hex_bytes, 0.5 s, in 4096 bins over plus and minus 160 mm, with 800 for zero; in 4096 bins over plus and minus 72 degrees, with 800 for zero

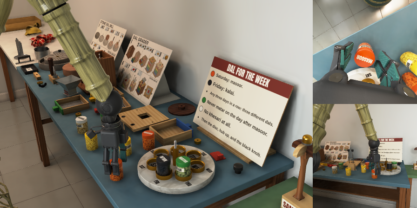R -171 702 1055, 0 100 0, 21 0 98, 70. Base. Camera 757, -2 41 91, 100 4 0

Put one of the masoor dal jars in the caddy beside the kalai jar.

800800800800800800A21800800800
